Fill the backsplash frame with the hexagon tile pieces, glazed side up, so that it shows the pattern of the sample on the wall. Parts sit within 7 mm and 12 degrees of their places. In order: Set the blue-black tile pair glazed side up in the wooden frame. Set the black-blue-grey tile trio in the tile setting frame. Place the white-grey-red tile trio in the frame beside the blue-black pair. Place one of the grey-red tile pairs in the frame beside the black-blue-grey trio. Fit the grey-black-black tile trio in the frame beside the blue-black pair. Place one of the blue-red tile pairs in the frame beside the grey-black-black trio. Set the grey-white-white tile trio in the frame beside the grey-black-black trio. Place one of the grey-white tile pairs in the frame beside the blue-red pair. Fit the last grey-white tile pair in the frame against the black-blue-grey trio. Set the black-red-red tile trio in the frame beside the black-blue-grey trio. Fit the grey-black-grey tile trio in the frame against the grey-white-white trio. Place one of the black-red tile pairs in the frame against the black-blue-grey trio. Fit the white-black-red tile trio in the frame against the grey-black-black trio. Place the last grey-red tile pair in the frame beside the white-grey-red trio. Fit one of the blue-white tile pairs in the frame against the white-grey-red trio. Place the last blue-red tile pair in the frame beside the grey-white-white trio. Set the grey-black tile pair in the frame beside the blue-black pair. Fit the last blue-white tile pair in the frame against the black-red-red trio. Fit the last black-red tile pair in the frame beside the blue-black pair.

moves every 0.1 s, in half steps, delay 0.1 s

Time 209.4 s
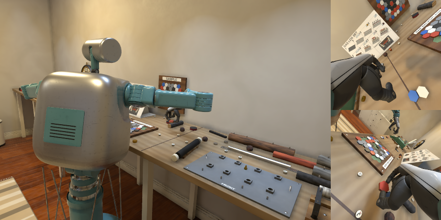C513 R511591560497600502416496555016t517525607i517567608m506544563e545539476 L366583616503600503435504425023t516480606i516427607m507457574e292549552

R353500523499414502500e481540639
R357502523500414500500e463536647
R371514521500424500500e449534637
R390530516499436502500e444532613
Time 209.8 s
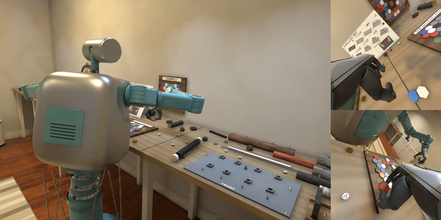C513 R480591565496600500400496494016t517525607i517567608m506544563e541548505 L366583616503600503435504425023t516480606i516427607m507457574e292549552

R427548510499456502500
R459558505502476501500
R482546501502490501500
R493528501
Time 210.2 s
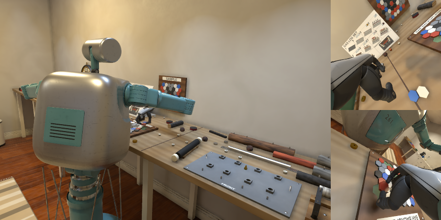C513 R466601567496600498406496466016t517525607i517567608m506544563e532555522 L366583616503600503435504425023t516480606i516427607m507457574e292549552

R499512502
hold
hold
hold
hold
